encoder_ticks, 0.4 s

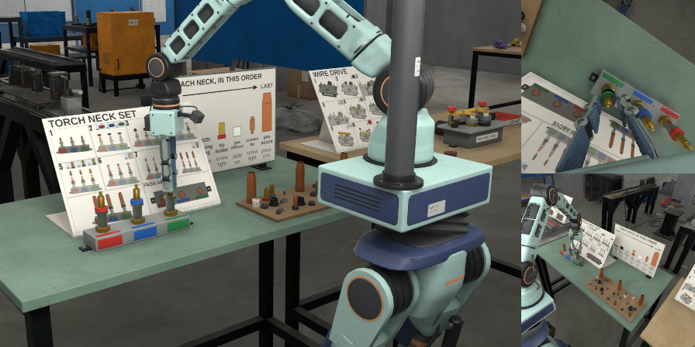R joints -29 45 -4 88 4 47 -21, 526 251 120, -1 0 -100, -71 70 0, 28. Torso joints 430. Base. Camera -822 1045 586, 75 -60 -28, -62 -78 0
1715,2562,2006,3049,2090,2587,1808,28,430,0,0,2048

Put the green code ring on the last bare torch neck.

1716,2576,2008,3051,2091,2569,1808,18,430,0,0,2048
